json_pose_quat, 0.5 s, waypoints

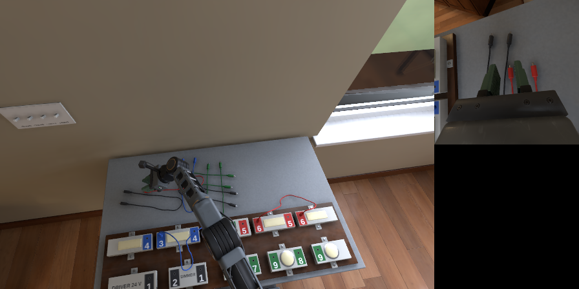R 634 372 57, -2 78 -62, 100 -4 -8, 30. Base. Camera 191 157 1003, 54 -11 -84, -16 -99 2
{"arm": {"position": [0.634, 0.372, 0.057], "rotation": [0.326, -0.660, -0.613, -0.286], "gripper": 0.030}, "base": [0.000, 0.000, 0.000]}

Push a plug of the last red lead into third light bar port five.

{"arm": {"position": [0.634, 0.380, 0.014], "rotation": [0.306, -0.689, -0.613, -0.235], "gripper": 0.022}}
